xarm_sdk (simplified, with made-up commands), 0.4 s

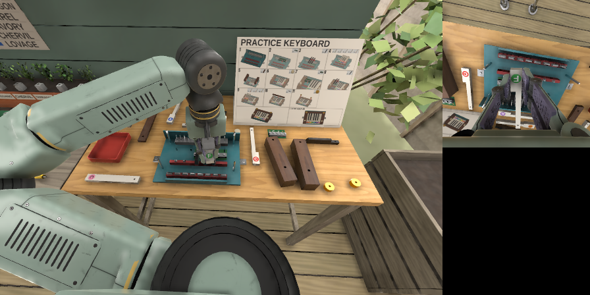R 522 49 104, 1 0 -100, -16 99 0, 22. Base. Camera 232 3 496, 62 2 -78, 4 -100 0
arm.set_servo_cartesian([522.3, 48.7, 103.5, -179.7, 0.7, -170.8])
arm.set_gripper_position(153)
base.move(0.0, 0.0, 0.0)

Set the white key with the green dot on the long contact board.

arm.set_servo_cartesian([503.3, 100.5, 80.5, -179.8, 0.6, -179.9])
arm.set_gripper_position(0)
